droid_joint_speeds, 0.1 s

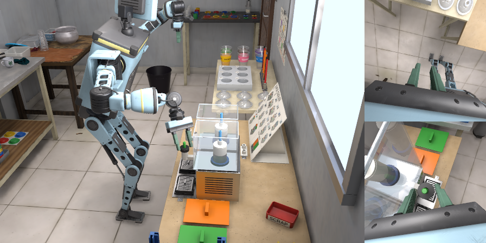R joints 111 84 -92 100 60 -79 78, 480 -612 231, 27 -43 -86, -85 -53 0, 49. L joints 142 70 -83 126 119 -111 62, 333 318 419, 0 0 -100, 0 -100 0, 25. Torso joints 439. Base. Camera 666 -1913 1109, -13 86 -50, 99 13 -3

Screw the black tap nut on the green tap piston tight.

[-0.06, 0.18, 0.06, 0.09, 0.03, 0.34, -0.56, 0.50, -0.01, 0.00, 0.00, 0.00, -0.01, 0.01, 0.00, 0.77, 0.002, 0.000, 0.000, 0.00]
